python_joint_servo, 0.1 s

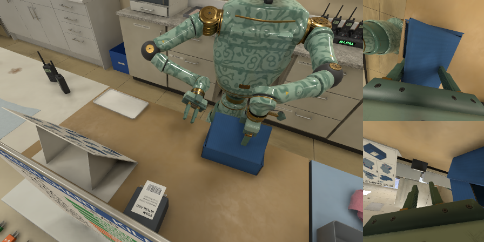R joints 63 59 -109 132 2 -106 115, 450 -263 124, 95 -13 -28, -1 88 -47, 29. L joints 88 1 -88 62 124 -113 -3, 510 -19 143, -13 2 -99, 97 -20 -13, 78. Torso joints 333. Base. Camera 1043 -217 717, -69 -9 -72, -17 98 4
right.servo_j([1.106, 1.028, -1.908, 2.304, 0.036, -1.851, 2.006])
right.gripper.move(0.029)
left.servo_j([1.539, 0.009, -1.531, 1.079, 2.161, -1.967, -0.057])
left.gripper.move(0.078)
torso.move(0.333)
base.move(0.000, 0.000, 0.000)

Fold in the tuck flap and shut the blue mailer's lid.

right.servo_j([1.289, 1.041, -2.012, 2.163, -0.020, -1.600, 1.781])
left.servo_j([1.525, 0.053, -1.542, 1.188, 2.091, -1.912, -0.011])
left.gripper.move(0.077)
torso.move(0.332)
